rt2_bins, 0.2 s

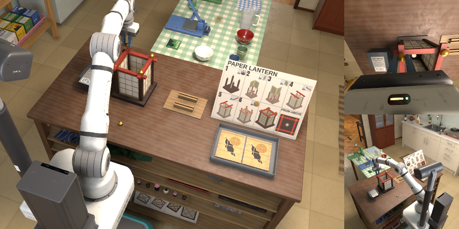R 724 151 241, 0 0 -100, 0 -100 0, 21. Base. Camera -476 -407 1282, 63 16 -76, 31 -95 6

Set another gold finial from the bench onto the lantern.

0 128 128 121 128 128 128 255 128 128 128
